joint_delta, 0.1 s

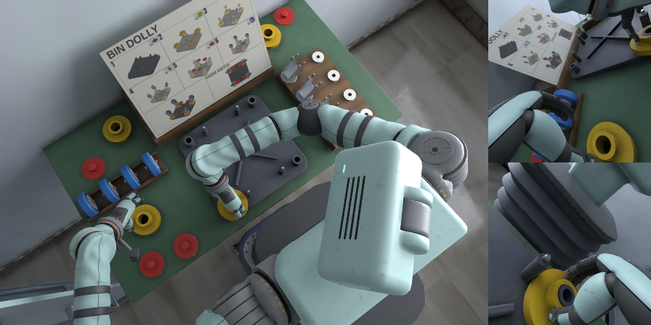R joints 70 -2 -69 72 134 -116 -57, 273 127 49, -2 0 -100, -100 0 2, 37, tips 12 12 104, 20 62 105, 6 63 105. L joints -2 83 -4 117 109 -57 -10, 388 360 112, 0 -1 -100, -70 71 0, 60, tips 13 -3 105, 20 -75 106, 5 -76 105. Torso joints 259. Base. Camera 125 196 1089, 22 -15 -96, -57 -82 0

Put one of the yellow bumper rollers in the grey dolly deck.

R509525505540515507529502t501499500i500501500m500502500 L510451454478443517482501t500500500i500500500m500500500 B500500500
